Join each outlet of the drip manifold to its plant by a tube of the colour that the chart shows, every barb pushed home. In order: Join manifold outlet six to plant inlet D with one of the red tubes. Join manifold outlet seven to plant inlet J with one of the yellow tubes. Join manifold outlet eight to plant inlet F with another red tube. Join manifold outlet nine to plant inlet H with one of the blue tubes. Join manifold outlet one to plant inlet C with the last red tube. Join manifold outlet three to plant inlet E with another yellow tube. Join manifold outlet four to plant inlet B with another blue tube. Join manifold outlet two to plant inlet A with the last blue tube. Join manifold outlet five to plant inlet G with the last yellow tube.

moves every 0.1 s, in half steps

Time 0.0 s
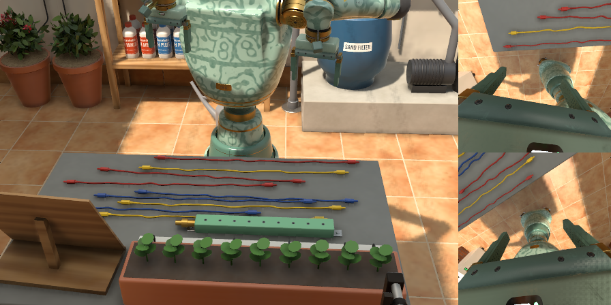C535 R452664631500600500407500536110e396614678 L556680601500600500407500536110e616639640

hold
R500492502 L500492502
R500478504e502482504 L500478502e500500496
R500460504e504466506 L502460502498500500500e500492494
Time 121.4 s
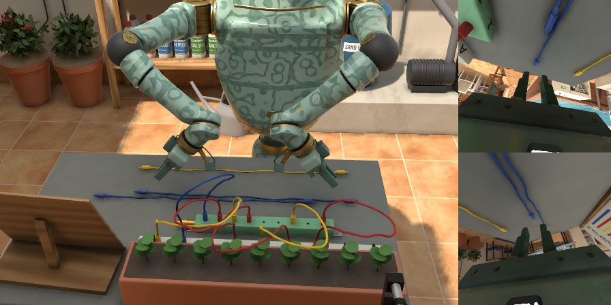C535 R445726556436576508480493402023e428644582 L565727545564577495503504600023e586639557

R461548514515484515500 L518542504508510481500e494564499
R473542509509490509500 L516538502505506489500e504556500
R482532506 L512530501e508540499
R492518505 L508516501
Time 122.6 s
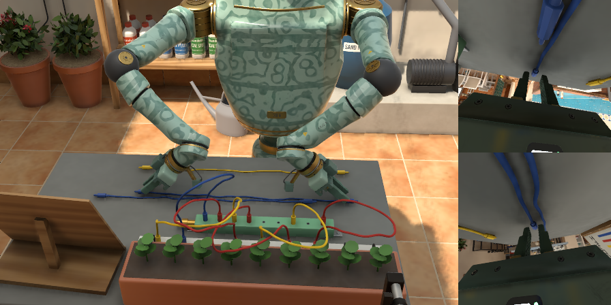C535 R433741559430571508490501401016e424657586 L574741544570571493510500600023e592656557

R490514503e489524515 L514516499e512518503
R492508501 Le504508502
L502504502
hold
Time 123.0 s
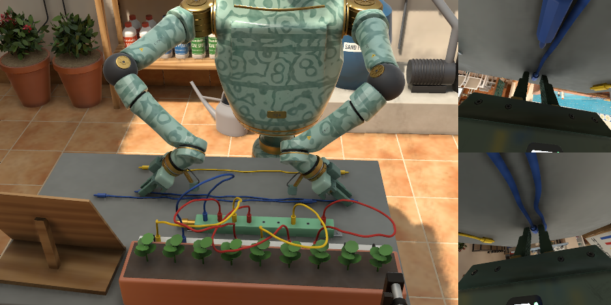C535 R431743559430571508490501401016e422660588 L576743544570571493510500599023e593659558

hold
R500500502500498500483 L500498500500500500476
hold
R500500502500500500500
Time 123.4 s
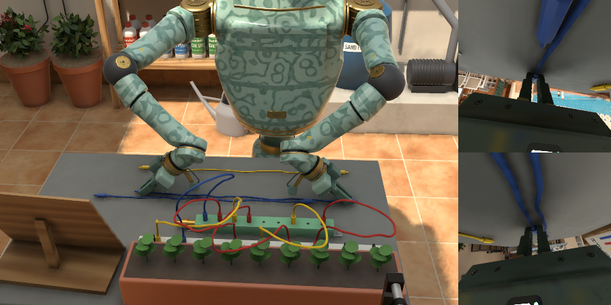C535 R431743559430571507491500400011e422660588 L576743544570571493510500599011e593659558

hold
R500500500
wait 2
R500476500500504498500 L500476500500498502500
R502450498500508496500 L500450500498492504500
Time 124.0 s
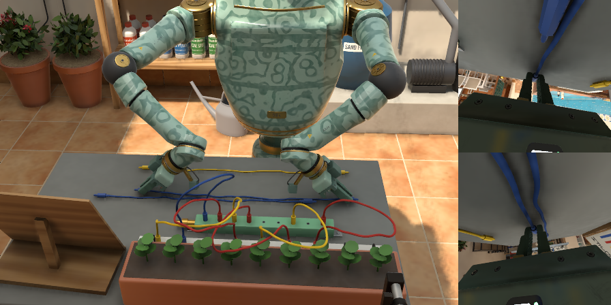C535 R431740559431572508489500401011e422659588 L576740544570571493509500600011e594657558

R507420493497512492500 L500422498499486508500
R513404493497518488500 L500406498501482512500
R519396488499524486500 L500396496501476514500
R527398483498528484500 L499400494502472516500
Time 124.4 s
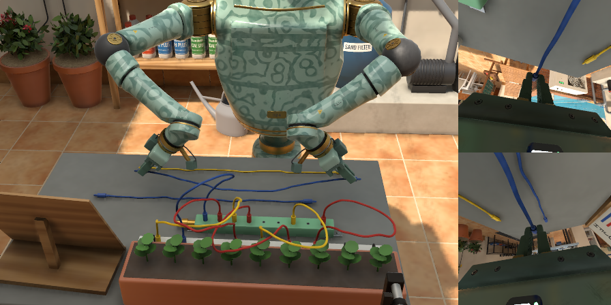C535 R434720557439578515476500403011e418646590 L576721543563577502495501600011e600642557

R534404479494530482500 L499406490500470518500
R542410476492530481500 L501410488498468520500
R546422476492530481500 L501420486496468520500
R548430475492532481500 L502428482494468521500e542464518
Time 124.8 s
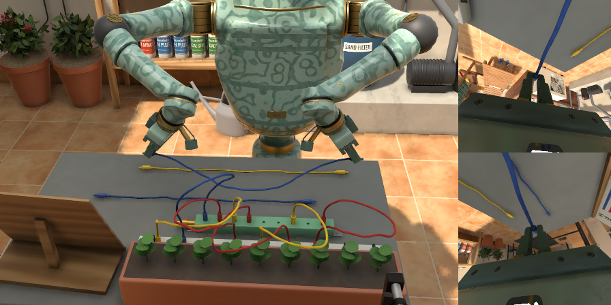C535 R443703552455586522456500410011e420634590 L576703541549586513473501596011e609628561

R550438473490532481500 L502436478494468521500
R554444473488532481500 L502444476492468521500
R558450472486530481500 L502448476490470521500
R560458474484530481500 L504454474488472521500
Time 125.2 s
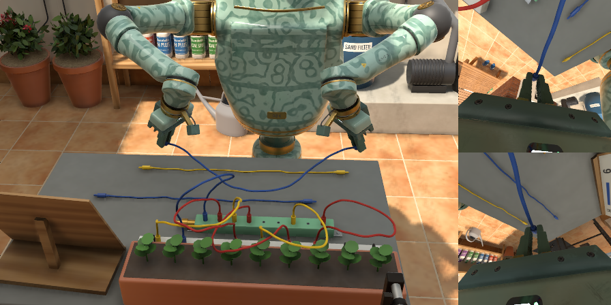C535 R454692546472593523437500422011e424627589 L576692536532593516452501588011e617623564

R560462472482528480500 L503458472488472523500
R564468472480528480500 L503464468486472523500
R568472471478526482500 L501470466484476522500
R570478471478524482500 L501474464482478522500
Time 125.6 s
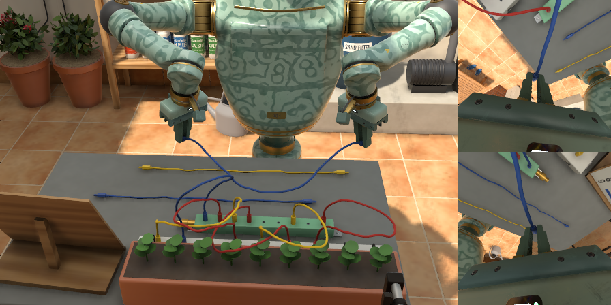C535 R468685541489598513423500436011e426623588 L577685528514598511437500578011e624621568

R574484471476524480500 L500478462480480524500
R578490471472522481500 L500484458478482524500
R582496470470518481500 L496492454476486524500
R584504470468514481500 L493500452474490525500
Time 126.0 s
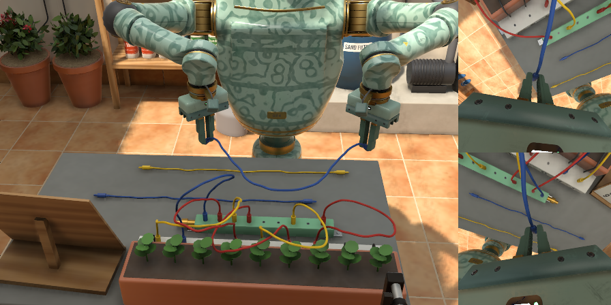C535 R484683534503600495414500448011e429623586 L576682519496600496428500569011e631624571

R584512470468510481500 L491508453472496525500
R584520470466506481500 L489514451470502527500
R580528470466500481500 L487524451472508527500
R578534473466496481500 L487532451472512527500
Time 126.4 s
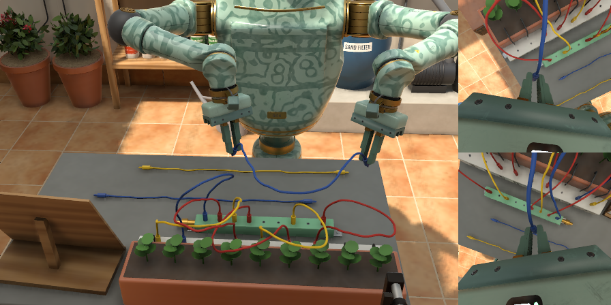C535 R501688528515595472413500451011e431627583 L574686509478595478430500571011e637632572

R570540475468492481500 L484538453474514527500
R564544478468490481500 L482542456476518526500
R558550480470488481500 L480548460476522526500
R553556483472486483500 L480556462478522526500
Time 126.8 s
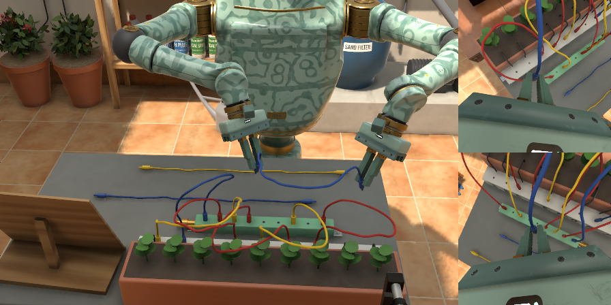C535 R514697523530584455416500445011e433638579 L571695500457585468440500580011e641644573

R547562484472486483500 L476564462480524526500
R543570484474486482500 L472572462482524526500
R539578484478486484500 L469582465486520521500e469572489
R533584485483488488500 L467590469490516517500e456570486
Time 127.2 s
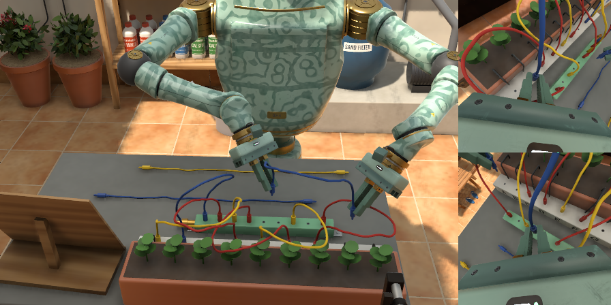C535 R523711519543572446422501438011e434654578 L565710491439573468453500588011e637658571

R525580488489492493500 L470584477493510511500
R515570491 L477574486
R508552495498500500500 L483554494
R504538500 L490538499
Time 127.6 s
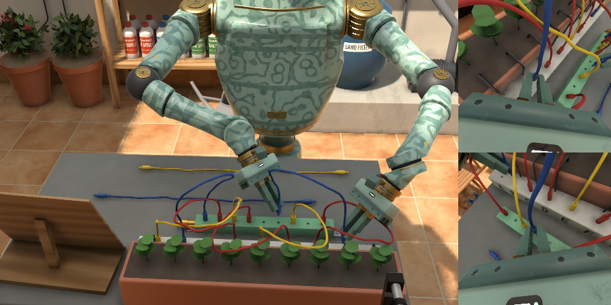C535 R526724517546569445423500436011e438666579 L561724488436570468455500589011e629669569

R500520502 L494520501
hold
hold
hold
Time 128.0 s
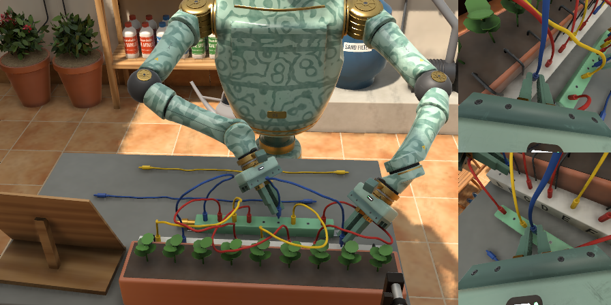C535 R526726517546569445423500436011e439668579 L561726488436570468455500589011e628670569

R500500500
hold
L500498502
hold
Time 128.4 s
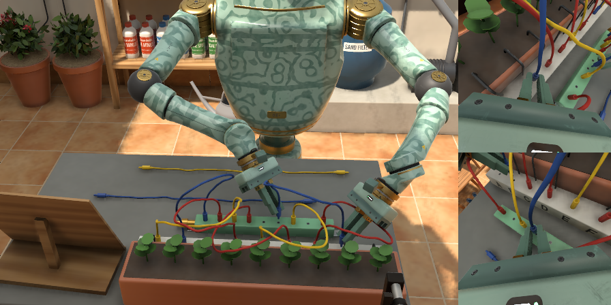C535 R526726516546570445423500436011e439668579 L561726488436570468455500589011e628670569

hold
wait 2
R500506502 L502508500
R500512502 L506514499
R500514502 L504516502
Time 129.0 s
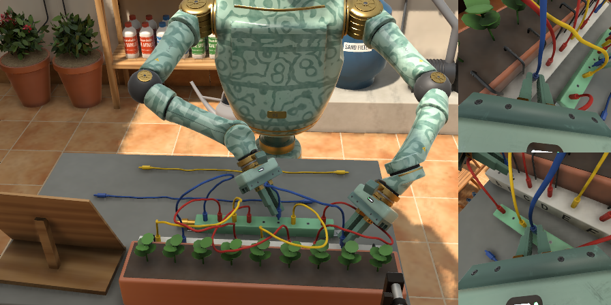C535 R526728517546570445423500436011e439669579 L561727488436570468455500589011e628671569

R500512502 L500512502
R500512502 L500514502
R500512500 L500514500
R500508500
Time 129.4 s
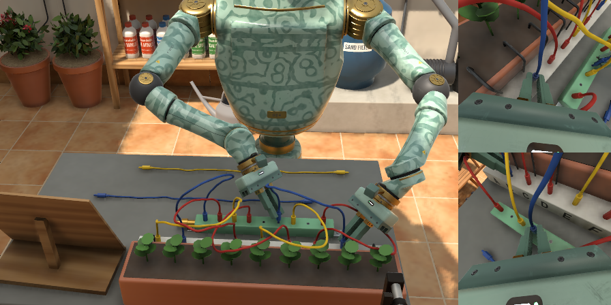C535 R526730517546569444423500436011e440670580 L561730489436570468455500589011e627673570

hold
R500504502
hold
R500506502 L498506500
R500514502 L498514500
